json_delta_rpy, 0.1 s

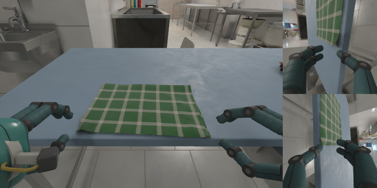R 376 -168 853, 79 43 -44, 49 0 87, 32, tips 0 -25 146, 12 24 147, -12 24 147. L 389 161 850, 86 -12 -50, -51 0 -86, 32, tips 0 25 146, 12 -24 146, -12 -24 147. Base. Head 0 34. Camera 196 0 1065, 83 0 -56, 0 -100 0

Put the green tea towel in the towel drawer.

{"right": {"position": {"x": 2.0, "y": 2.3, "z": 8.1}, "rotation": {"roll": -2.4, "pitch": 1.9, "yaw": -0.6}, "grip": 0.30, "thumb": {"thumb_x": 0.0, "thumb_y": -1.4, "thumb_z": 0.0}, "index": {"index_x": 0.0, "index_y": 1.8, "index_z": 0.0}, "middle": {"middle_x": 0.0, "middle_y": 2.2, "middle_z": 0.0}}, "left": {"position": {"x": 2.0, "y": 1.4, "z": 10.2}, "rotation": {"roll": 0.2, "pitch": 3.6, "yaw": -0.6}, "grip": 0.30, "thumb": {"thumb_x": 0.0, "thumb_y": 1.3, "thumb_z": 0.0}, "index": {"index_x": 0.0, "index_y": -2.0, "index_z": 0.0}, "middle": {"middle_x": 0.0, "middle_y": -2.2, "middle_z": 0.0}}}
